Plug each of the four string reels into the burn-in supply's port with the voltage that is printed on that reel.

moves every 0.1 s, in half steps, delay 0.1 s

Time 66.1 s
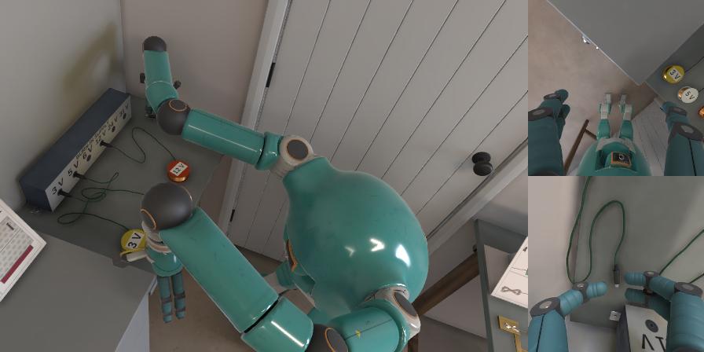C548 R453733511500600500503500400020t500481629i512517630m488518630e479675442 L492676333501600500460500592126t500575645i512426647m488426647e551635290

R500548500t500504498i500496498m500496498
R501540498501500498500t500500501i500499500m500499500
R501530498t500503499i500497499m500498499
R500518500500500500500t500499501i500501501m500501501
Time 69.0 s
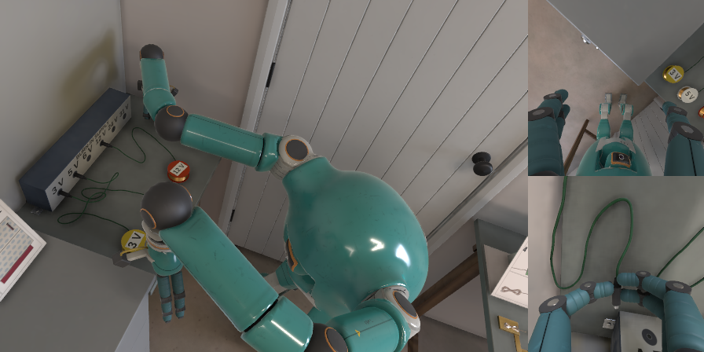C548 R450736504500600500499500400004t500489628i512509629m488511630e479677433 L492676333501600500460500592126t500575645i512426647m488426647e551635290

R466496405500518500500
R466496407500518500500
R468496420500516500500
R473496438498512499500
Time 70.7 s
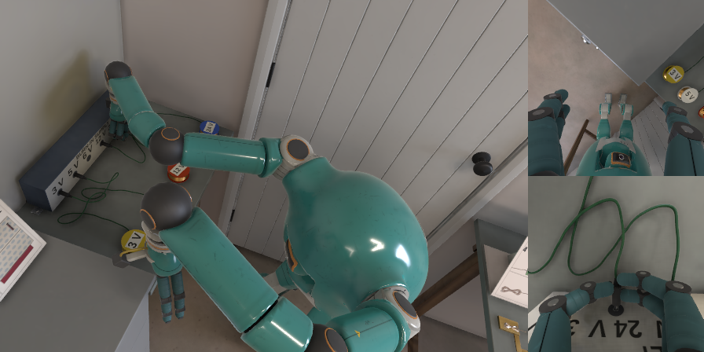C548 R435734477501600500481500402004t500489628i512509629m488511630e480677419 L492676333501600500460500592126t500575645i512426647m488426647e551635290

R490500502
R489500504
R487500503
R487500503
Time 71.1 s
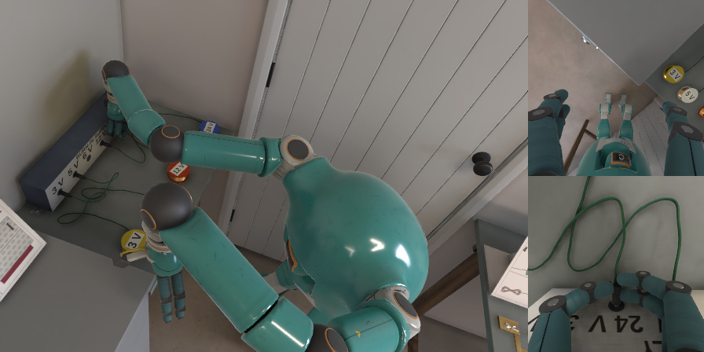C548 R433734478501600500481500402004t500489628i512509629m488511630e479677420 L492676333501600500460500592126t500575645i512426647m488426647e551635290

R487500503
R487500503
R487500505501500503500
hold
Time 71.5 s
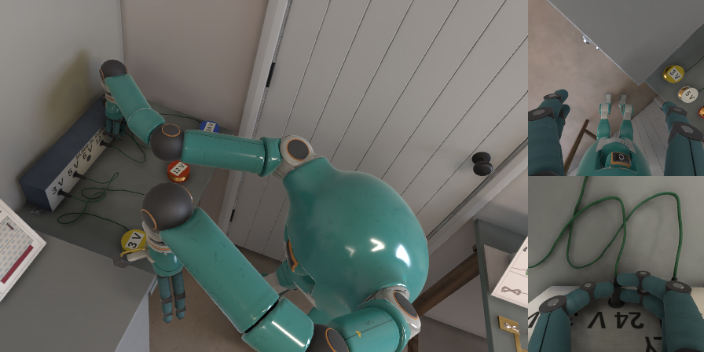C548 R432734478501600500481500402004t500489628i512509629m488511630e479677422 L493676333501600500460500592126t500575645i512426647m488426647e551635290

hold
hold
R493500501
R498500499
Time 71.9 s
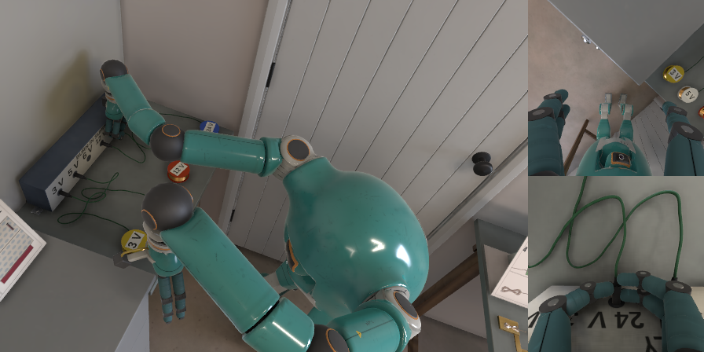C548 R432734478500600500481500402004t500489628i512509629m488511630e479677421 L493676333501600500460500592126t500575645i512426647m488426647e551635290

R500500500
R503500499
hold
hold
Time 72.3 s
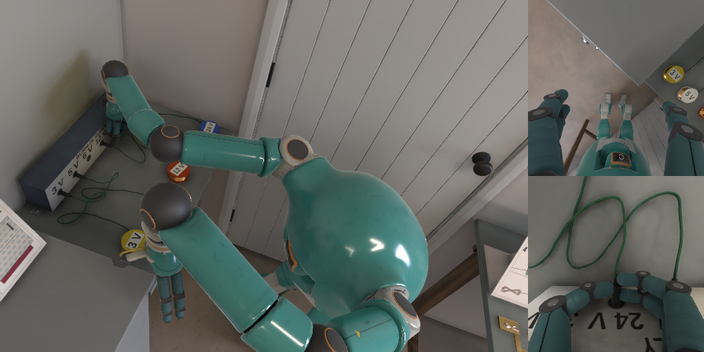C548 R432734478500600500481500402004t500489628i512509629m488511630e479677420 L492676333501600500460500592126t500575645i512426647m488426647e551635290

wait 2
Rt500513492m500488494
Rt500508495i500494497m500493496
Rt500497500i500504500m500503499
Rt500489501i500511501m500509500
Rt500488502i500513501m500510501
Rt500489501m500509501
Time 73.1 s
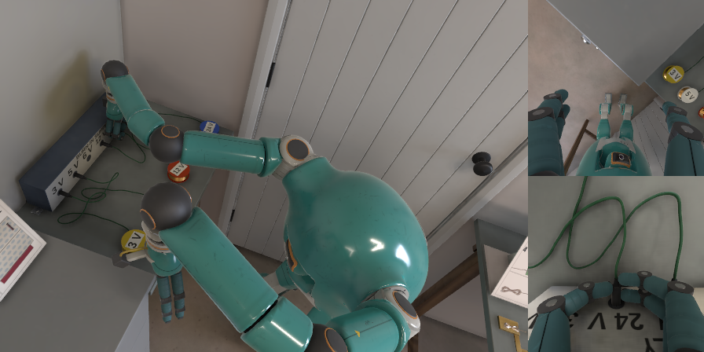C548 R432734478500600500481500402015t500483629i512515630m488516630e479677420 L492676333501600500460500592126t500575645i512426647m488426647e551635290

Rt500496500i500505500m500504500
Ri500501500m500501500
hold
hold
R503496499
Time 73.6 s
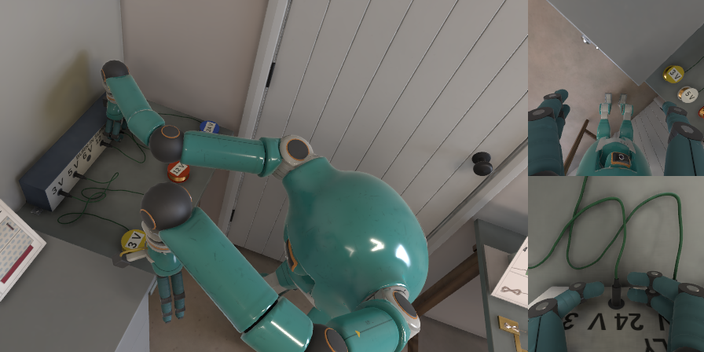C548 R432734478500600500481500402028t500477629i512522631m488521630e479677420 L492676333501600500460500592126t500575645i512426647m488426647e551635290

R507476499
R513452495
R529434490
R546424487
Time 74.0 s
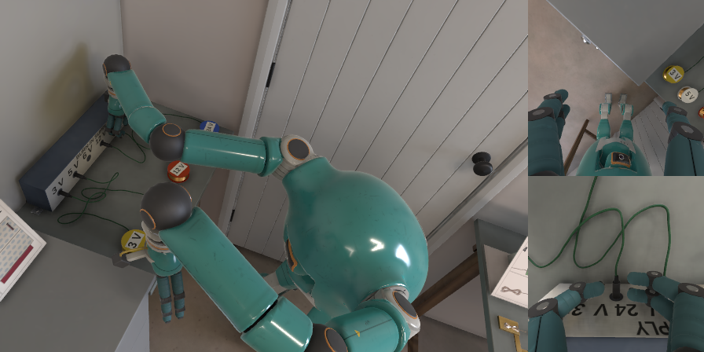C548 R436725477500600500481500402028t500477629i512522631m488521630e480672417 L492676333501600500460500592126t500575645i512426647m488426647e551635290

R551426487
R549436486
R538454490
R526468493
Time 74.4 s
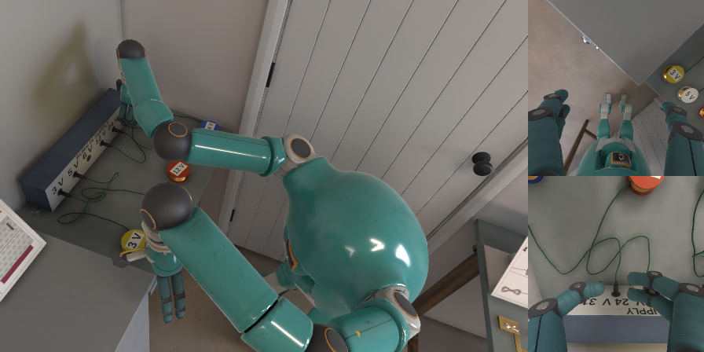C548 R446711474499600500481500402028t500477629i512522631m488521630e483664411 L492676333501600500460500592126t500575645i512426647m488426647e551635290

R513484495
hold
hold
hold
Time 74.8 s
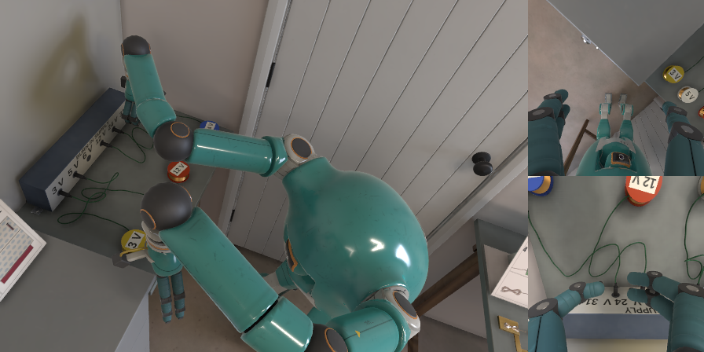C548 R448709474500600500481500402028t500477629i512522631m488521630e484663410 L492676333501600500460500592126t500575645i512426647m488426647e551635290

hold
hold
hold
hold
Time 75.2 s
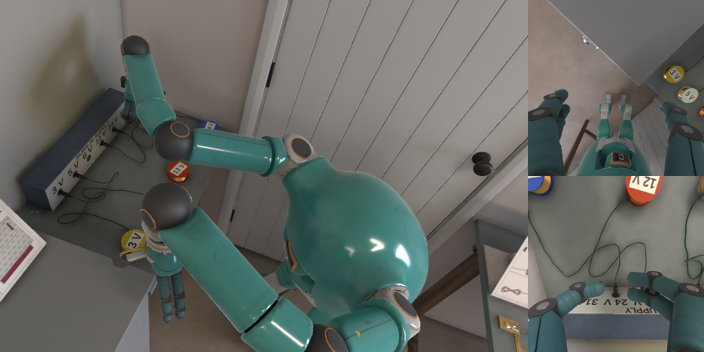C548 R448709474500600500481500402028t500477629i512522631m488521630e484663410 L492676333501600500460500592126t500575645i512426647m488426647e551635290

hold
hold
hold
hold
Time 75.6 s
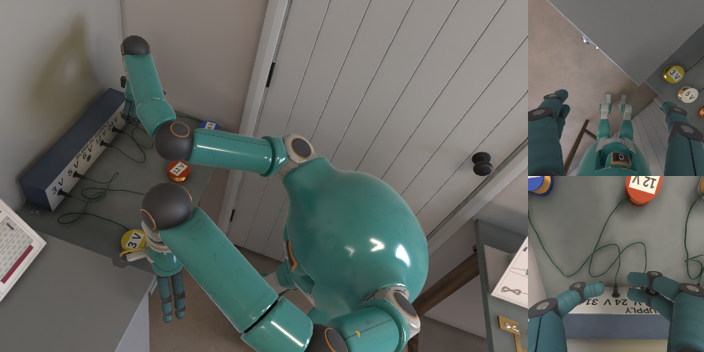C548 R448709474500600500481500402028t500477629i512522631m488521630e484663410 L492676333501600500460500592126t500575645i512426647m488426647e551635290

done
